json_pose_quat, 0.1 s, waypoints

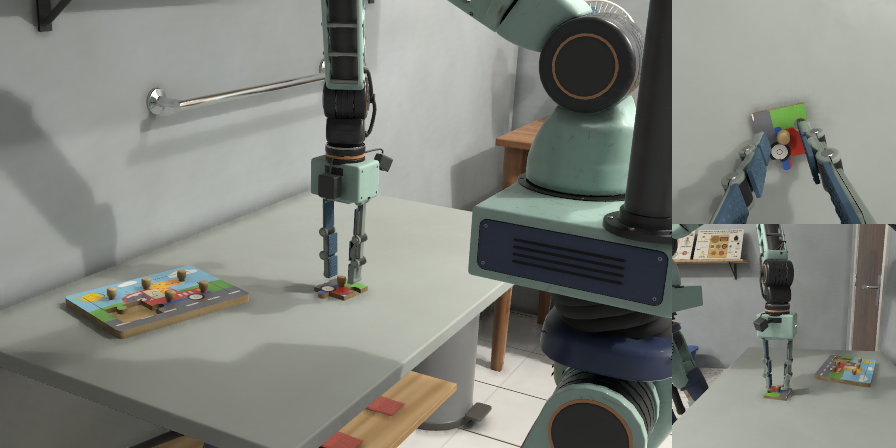R 454 -165 792, -1 -1 -100, -100 8 0, 36. Base. Camera -263 1051 1303, 49 -82 -30, -85 -52 3
{"arm": {"position": [0.454, -0.165, 0.792], "rotation": [0.004, 0.680, -0.733, 0.001], "gripper": 0.036}, "base": [0.000, 0.000, 0.000]}

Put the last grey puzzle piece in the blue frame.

{"arm": {"position": [0.454, -0.165, 0.787], "rotation": [0.002, 0.680, -0.733, 0.002]}, "base": [-0.001, 0.000, 0.000]}
